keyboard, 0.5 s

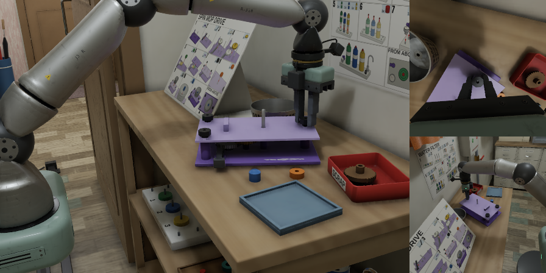R 210 333 960, 0 100 0, 60 0 -80, 25. Base. Camera 1214, -2 35 93, 100 5 0

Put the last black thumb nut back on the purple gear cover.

> z11
